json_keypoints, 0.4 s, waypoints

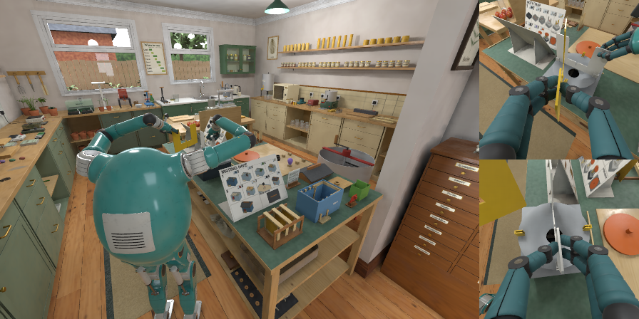R 608 -247 299, 60 27 -76, 50 -86 9, 0, tips 0 -7 145, 12 6 146, -12 6 146. L 501 -21 388, 75 -35 -56, -44 -90 -3, 0, tips 0 7 145, 12 -6 145, -12 -6 146. Base. Camera -800 -413 792, 90 -2 -43, -3 -100 -1
{"right": {"points": [536.4, -279.7, 389.5, 602.9, -238.8, 297.8, 612.8, -256.0, 299.5], "thumb": [0.0, -7.5, 144.7], "index": [11.5, 6.3, 146.1], "middle": [-11.5, 6.4, 145.8]}, "left": {"points": [410.8, 21.5, 455.3, 496.5, -29.5, 387.7, 505.3, -11.6, 388.4], "thumb": [0.0, 7.3, 144.8], "index": [11.5, -6.2, 145.2], "middle": [-11.5, -6.0, 146.3]}, "base": [0.0, 0.0, 0.000]}

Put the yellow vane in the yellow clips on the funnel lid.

{"right": {"points": [536.5, -279.6, 389.3, 601.5, -236.3, 297.3, 614.4, -258.5, 299.5], "thumb": [0.0, -12.7, 144.1], "index": [11.5, 10.8, 145.9], "middle": [-11.5, 11.6, 145.7]}, "left": {"points": [410.7, 21.5, 455.2, 496.5, -29.5, 387.9, 505.3, -11.6, 388.6], "thumb": [0.0, -21.0, 127.6], "index": [11.5, 20.5, 127.5], "middle": [-11.5, 19.3, 131.9]}, "base": [-0.2, 0.0, 0.000]}
